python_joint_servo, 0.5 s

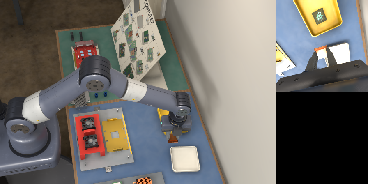R joints 10 53 61 0 66 -93, 619 -104 899, 0 0 -100, 99 -13 0, 29. Torso joints 484. Base. Camera 236 -845 2269, 17 57 -80, 98 -21 6
arm.servo_j([0.183, 0.918, 1.064, -0.004, 1.156, -1.620])
arm.gripper.move(0.029)
torso.move(0.484)
base.move(0.000, 0.000, 0.000)

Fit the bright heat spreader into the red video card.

arm.servo_j([-0.012, 0.758, 1.363, -0.003, 1.027, -1.458])
arm.gripper.move(0.019)
